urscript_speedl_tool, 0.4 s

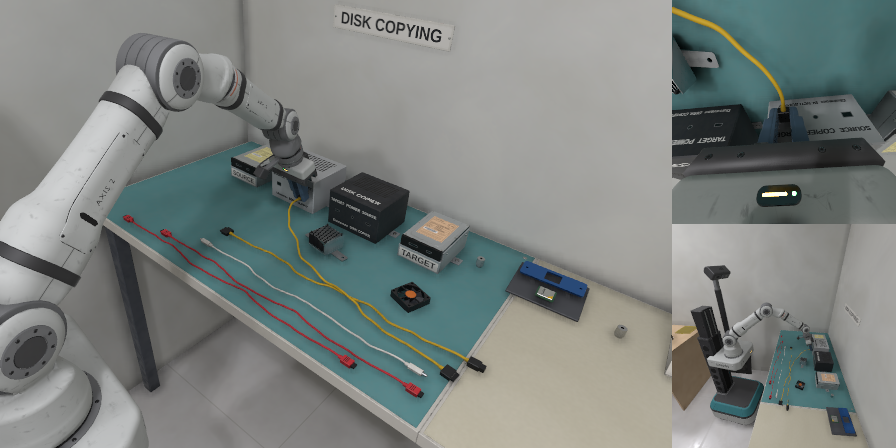R -52 580 1032, 21 94 27, -79 0 62, 16. Base. Camera 637, 4 54 84, 100 -7 0

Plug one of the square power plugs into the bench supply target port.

speedl(in_tool([0.006, -0.001, -0.001, 0.00, -0.01, -0.01]), a=5)
rq_move(195)
set_base([0.000, 0.000, 0.000])
